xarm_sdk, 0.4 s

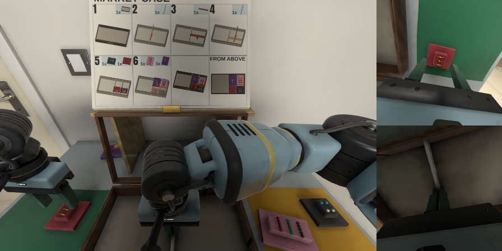R 382 35 36, 0 0 -100, -1 100 0, 5. L 428 322 69, 0 1 -100, 5 100 1, 60. Base. Head 0 32. Camera 238 0 414, 85 0 -53, 0 -100 0
right.set_servo_cartesian([382.4, 35.0, 36.0, 179.9, 0.1, -179.7])
right.set_gripper_position(37)
left.set_servo_cartesian([428.3, 322.2, 69.4, 179.7, -0.2, 177.3])
left.set_gripper_position(462)
base.move(0.0, 0.0, 0.0)
head.move(0.0, 32.1)

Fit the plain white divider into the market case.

right.set_servo_cartesian([382.4, 34.9, 34.7, 179.9, 0.0, -179.8])
right.set_gripper_position(215)
left.set_servo_cartesian([428.4, 322.2, 69.3, 179.6, -0.1, 177.4])
base.move(-0.1, 0.0, 0.0)
head.move(-0.1, 32.2)
